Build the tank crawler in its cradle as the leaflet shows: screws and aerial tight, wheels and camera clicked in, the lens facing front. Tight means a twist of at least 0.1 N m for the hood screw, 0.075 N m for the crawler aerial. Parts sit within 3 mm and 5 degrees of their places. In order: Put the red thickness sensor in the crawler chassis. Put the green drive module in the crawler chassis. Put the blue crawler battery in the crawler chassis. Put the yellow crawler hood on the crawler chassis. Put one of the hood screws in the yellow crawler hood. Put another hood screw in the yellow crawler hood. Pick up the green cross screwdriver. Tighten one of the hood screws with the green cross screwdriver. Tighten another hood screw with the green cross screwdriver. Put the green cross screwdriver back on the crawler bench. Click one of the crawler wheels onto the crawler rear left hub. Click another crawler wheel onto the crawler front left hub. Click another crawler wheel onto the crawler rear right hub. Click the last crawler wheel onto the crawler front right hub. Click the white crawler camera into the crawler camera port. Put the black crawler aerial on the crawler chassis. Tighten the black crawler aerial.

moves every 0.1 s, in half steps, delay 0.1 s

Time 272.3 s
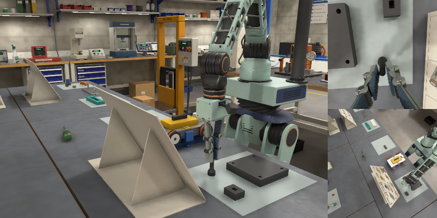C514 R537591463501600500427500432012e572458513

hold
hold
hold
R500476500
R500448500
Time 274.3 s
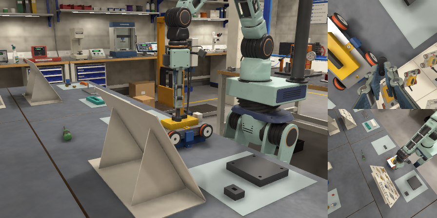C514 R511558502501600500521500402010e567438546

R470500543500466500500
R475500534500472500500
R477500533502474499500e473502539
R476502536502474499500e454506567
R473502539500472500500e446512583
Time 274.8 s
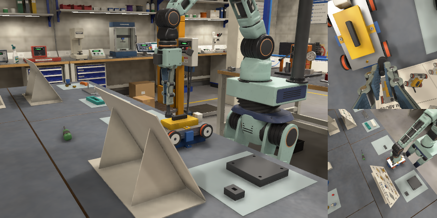C514 R503558513500600501550501414010e561437554

R475504539497472499500e445520590
R475510534497474499500e446526588
R477526529498478501500e447534570
R483542522500482500500e451536549
R494548511500490500500e460534530
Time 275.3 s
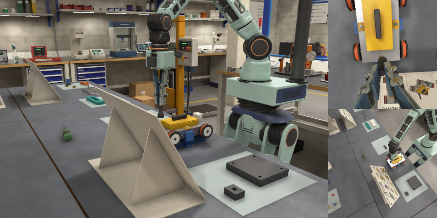C514 R496562523501600500570500428010e546444576

R499540503e472526516
R500520500e487512505
Re496502502
hold
hold
R499506498
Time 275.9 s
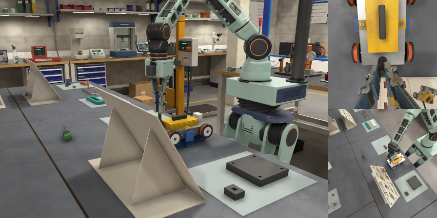C514 R496569523501600500572500430010e539449580

R498512496499500503500e493510505
R499512498e491512510
R502510499e490510508
R502508499e491508504
R500510500
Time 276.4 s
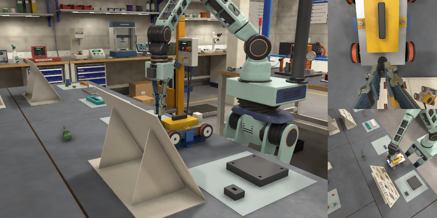C514 R496571523499600500572500430010e537451582

hold
hold
R498502501500530500500
R500502500500562500500
R500502500502588499500
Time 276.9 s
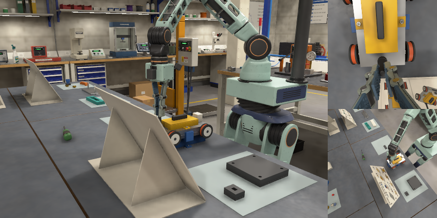C514 R496572523500600500565500424010e537451581

R500502500502606499500
R500502500502614499500
R500502500503616501500
R500502500503616501500
R500502500500616500500
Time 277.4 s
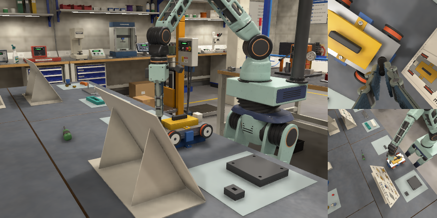C514 R496572523500600500473500404010e542447572

R500502500500614500500
R501502497502614499500
R501502497502614499500
R499502498502614499500
R499502498502616499500
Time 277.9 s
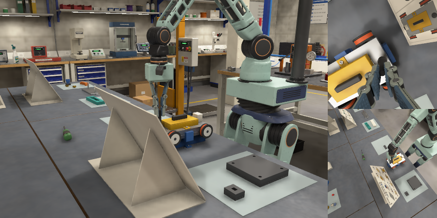C514 R496572523500600500402500481010e547444563

R499502498500616500500
R499502498500614500500
R499502498500614500500
R499502498500616500500
R499502498500614500500
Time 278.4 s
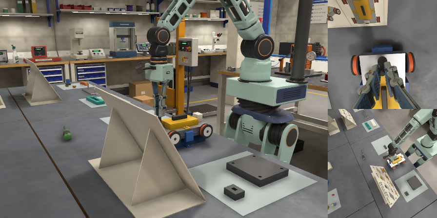C514 R496572523501600500439501580010e551443555

R499502498500614500500
R499502498500614500500
R499502498500614500500
R499502498500616500500
R499502498500614500500
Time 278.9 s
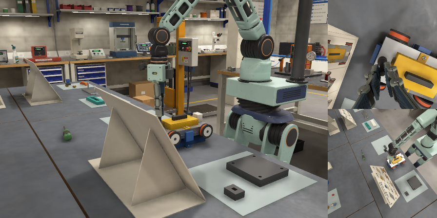C514 R496572523500600499544501590010e556443547

R499502498500614500500
R499502498502616499500
R499502498502614499500
R501502497500616500500
R501502497500610500500
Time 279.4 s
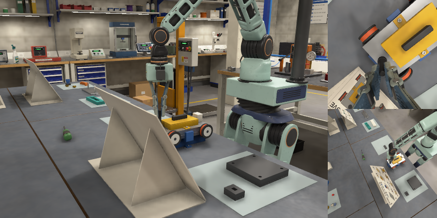C514 R496572523500600500600500501010e560445538

R501502497500596500500
R501502497502574499500
R501502497502540499500
R501502497500512500500
hold
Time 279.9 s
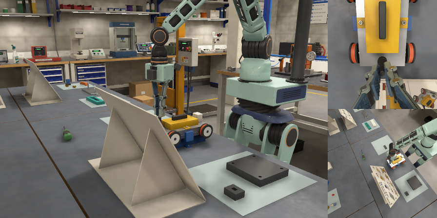C514 R496573523499600500572500431011e564447531

hold
R501502497500498500513
hold
hold
hold
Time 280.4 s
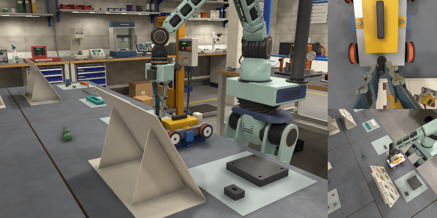C514 R496573523499600500571501430021e564447531

hold
hold
R500498500499484498500
R500498500499456498500
R498500501500426500500
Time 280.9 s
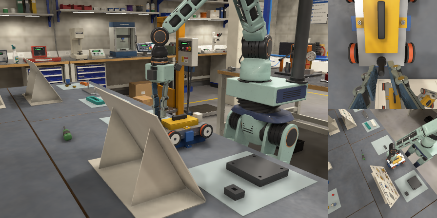C514 R496573523500600500575500434024e563447531

R499500503500402500500
R500500500500390500500
R500500500500384500500
R500500500500384500500
R500498500500384500500
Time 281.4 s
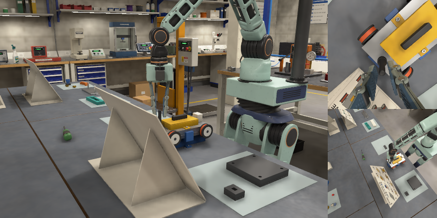C514 R496573523500600500598500519024e560445539

R500500500499384498500
R501500502499386498500
R500500500498386501500
R500500500498386501500
R500500500500386500500
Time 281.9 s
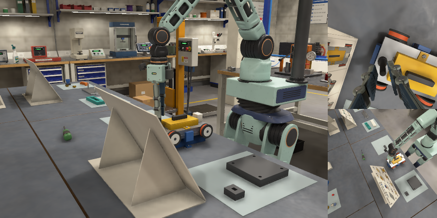C514 R496573523500600500527500596024e555443548

R500500500500384500500
R500500500500384500500
R501500502500384500500
R500500500499386498500
R500500500499386498500e479506537
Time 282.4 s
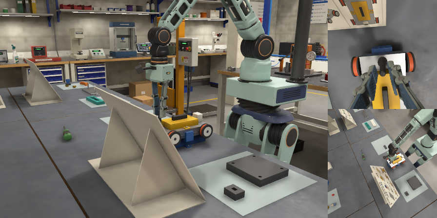C514 R496573523499600500425500567024e551443556

R498500501500384500500
R500500500500386500500
R500500500500386500500
R500500500500386500500
R500500500500386500500
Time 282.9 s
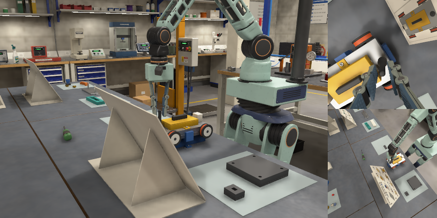C514 R496572523500600500407500464024e546445565

R500500500500386500500
R501502502500384500500
R500502500497384499500
R500500500499386498500
R498500501500386500500
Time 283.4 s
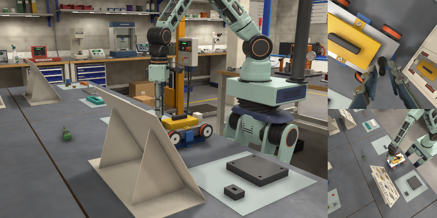C514 R496573523500600500491500400024e541448574

R500500500498396501500
R501500502500414500500
R500500500500444500476
R499500498500474500500
R500500500
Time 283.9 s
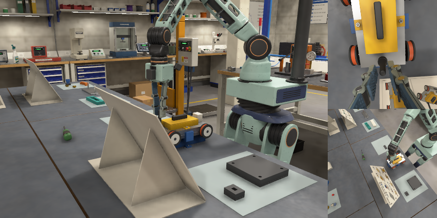C514 R496572523500600500570500429023e537452581

hold
hold
hold
R500500500500516500500
R500500500500544500500
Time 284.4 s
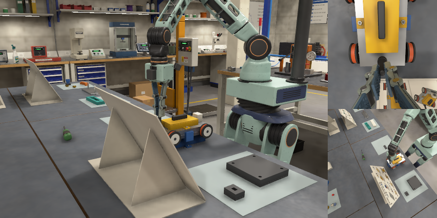C514 R496573523500600500572500430010e537452581

R500500500500574500500
R500500500500598500500
R500500500500612500500
R500500500500614500500
R500500500502614499500
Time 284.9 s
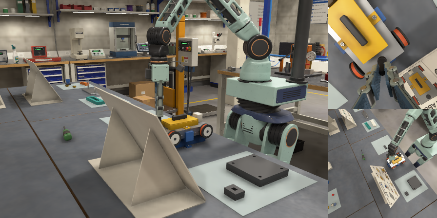C514 R496573523500600500505500400010e541448575

R502500499502616499500
R502500499500614500500
R501500497502614499500
R501500497502616499500
R501500497503614501500
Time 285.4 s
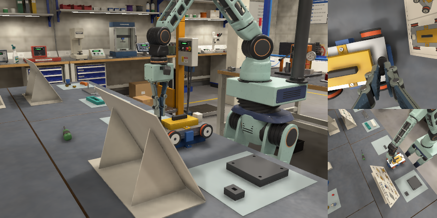C514 R496573523500600500413500451010e546445566

R501500497500614500500
R499500498500616500500
R499502498500614500500
R499502498500616500500
R499502498500614500500
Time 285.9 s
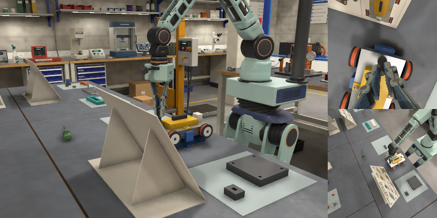C514 R496573523500600500417500556010e550443557

R499502498500614500500
R499502498502614499500
R499502498502616499500
R499502498500616500500
R499502498501614502500
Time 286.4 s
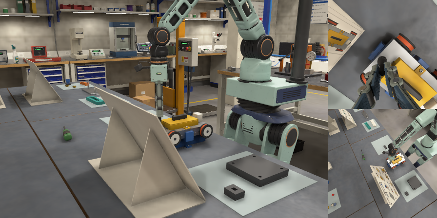C514 R496573523501600500512500599011e555443549

R499502498501616502500
R499502498500616500500
R499502498500614500500e511506474
R499502498502614499500
R499502498502614499500
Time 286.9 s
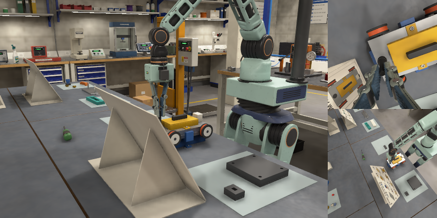C514 R496573523500600500594500534011e559444541

R502502499500614500500
R502502499500604500500
R501502497502586499500
R501502497502558499500
R501502497500524500500
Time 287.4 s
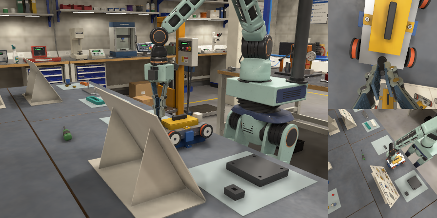C514 R495573523500600500579500439011e563447532

hold
R501502497500500500500
hold
hold
R501502497500498500513
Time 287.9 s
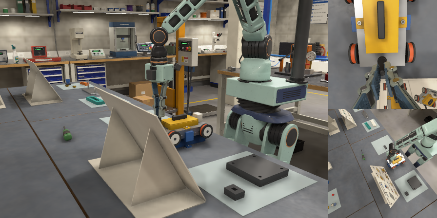C514 R495573523500600500571500430010e563447531

hold
hold
R501500502
R501500502500484500500
R501500502500456500500
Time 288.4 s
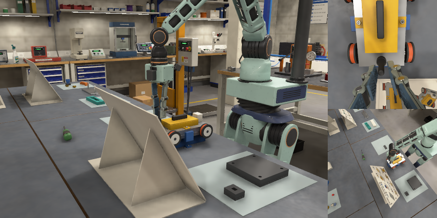C514 R496573523500600500572500430024e563447531

R501500502500426500500
R499500503500402500500
R498500501500388500500
R500500500500384500500
R500500500499384498500
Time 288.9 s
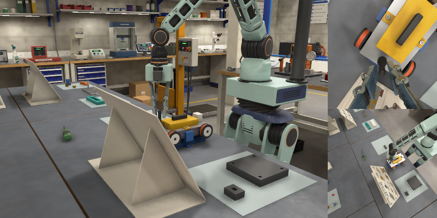C514 R496573523500600500600500497024e560445537

R500498500499384498500
R500500500498386501500
R500500500498386501500
R500500500500386500500
R498500501500386500500
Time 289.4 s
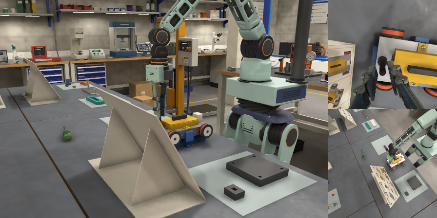C514 R496573523500600500547500588024e556443546

R500500500500384500500
R500500500499384498500
R500500500499384498500
R500500500500384500500
R501500502500384500500
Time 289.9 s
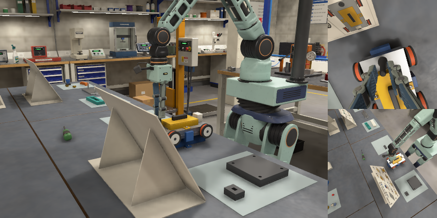C514 R496573523500600500442500582024e551443554

R500500500500386500500
R498500501500384500500
R500500500500386500500
R500500500499384498500
R501500502499386498500
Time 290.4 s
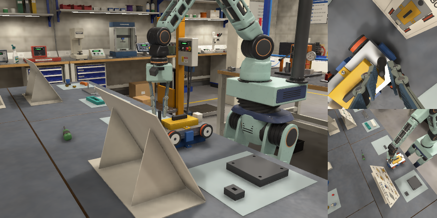C514 R495573523500600500401500485024e547444562

R500500500498386501500
R500500500498386501500
R500500500500384500500
R500500500500384500500e478518540
R500500500500386500500
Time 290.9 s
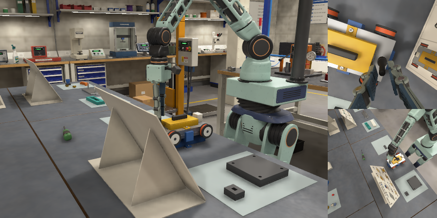C514 R496573523500600500470500405024e542447572

R501502502500384500500
R500502500500396500500
R500500500500416500500
R500500500499444498476
R500500500499474498500
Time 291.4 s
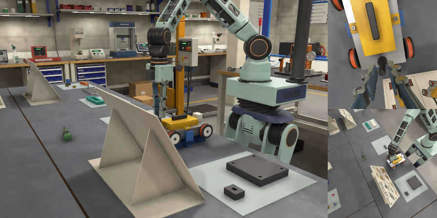C514 R496573523500600500563500423024e537452581

hold
hold
hold
hold
R500500500500516500500
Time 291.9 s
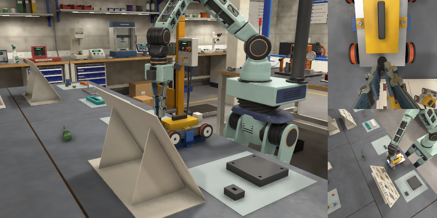C514 R496573523500600500572500431011e536453582

R500500500501544502500
R500500500501572502500
R500500500500598500500
R500500500500610500500
R500500500502614499500
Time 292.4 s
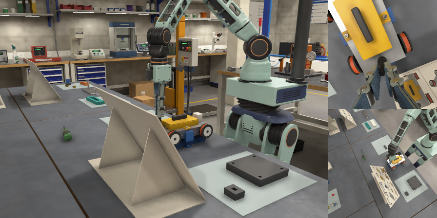C514 R496573523500600500528500404011e539450578

R500500500502614499500
R500500500502614499500
R499500498501614502500
R499500498503614501500
R499500498502614499500
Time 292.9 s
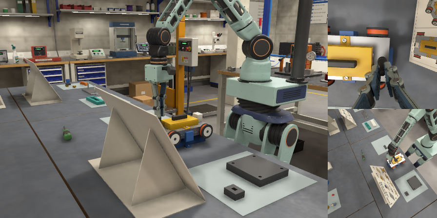C514 R496573523500600500427500431011e544446568

R499500498500612500500
R499500498500614500500
R499500498500612500500
R499500498500614500500
R499500498502614499500
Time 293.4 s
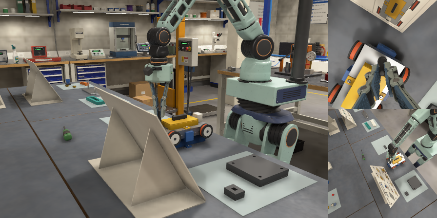C514 R496573523500600500406500533011e549444559

R499500498502612499500
R499500498500612500500
R499500498501614502500
R499500498501614502500
R499500498500614500500
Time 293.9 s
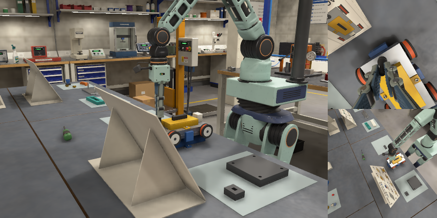C514 R496573523500600500486500599011e553443551

R499502498500614500500
R499502498500614500500
R499502498502614499500
R499502498502612499500
R501502497503614501500
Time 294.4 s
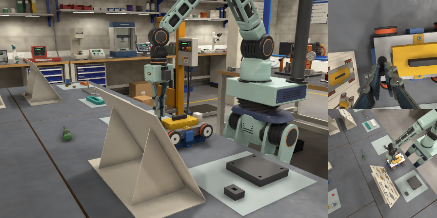C514 R496573523501600500581500558011e557444543

R501502497501616502500
R501502497500612500500
R501502497500602500500
R501502497502584499500
R501502497502556499500
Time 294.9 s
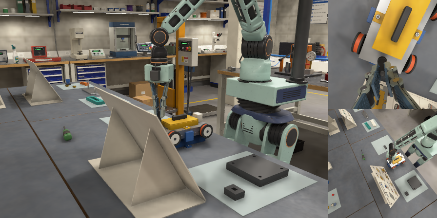C514 R495573523500600500590500457011e562446534

R501502497500526500500
hold
hold
R502502499500500500525
hold
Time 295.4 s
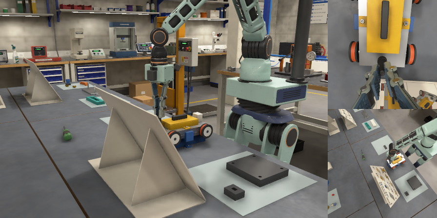C514 R495573523500600500576500435011e563448531

hold
hold
hold
R500500500
R500502500
R500514500
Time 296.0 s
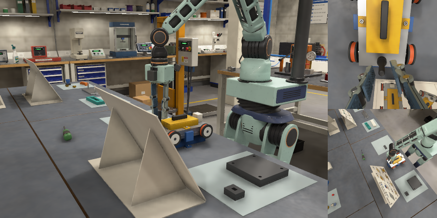C514 R496573523500600500576500435036e563447531

R498526501
R498534501
R498536501
R500532500
R502526499500498500464
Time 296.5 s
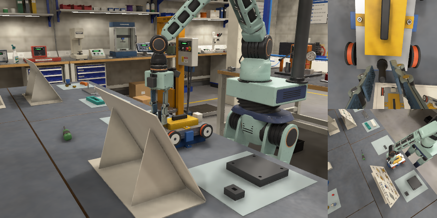C514 R495580523500600500576500435036e560451529

R501516502
hold
hold
hold
hold
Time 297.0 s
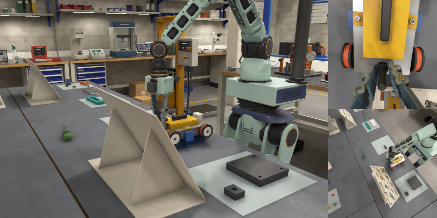C514 R495584523500600500577500436024e558453528

R500500500500502500500
R500500500500512500500
R500500500500524500500
R500500500500536500500
R500500500500542500500
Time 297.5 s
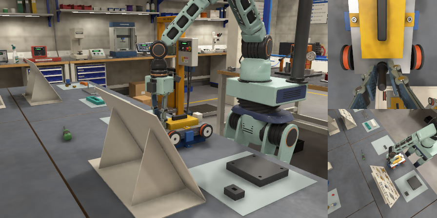C514 R495584523500600500570500429023e558453528

R500500500500544500500
R500500500500546500500
R502500499500540500500
R502500499500532500500
R502500499500518500500
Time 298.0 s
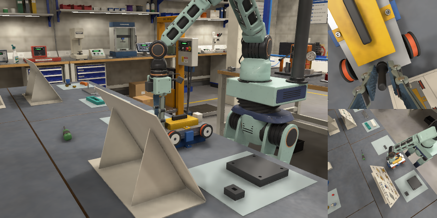C514 R495584523500600500538500408024e560455524

hold
hold
R499500498500500500520
hold
hold
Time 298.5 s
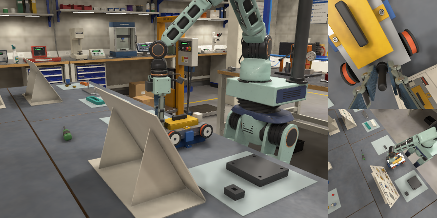C514 R495584523500600500531500405025e561455523

hold
R501496502
R501474502
R500450500
R500424500
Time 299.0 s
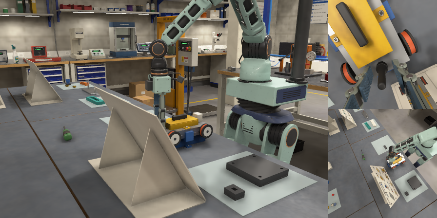C514 R495582523500600500531500405044e562454524

R500410500
R500406500
R500412500
R500428500
R501450502
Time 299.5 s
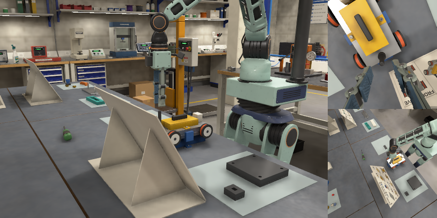C514 R495558523499600499531500405044e571444530

R500474500
hold
hold
hold
R500502500500488500484
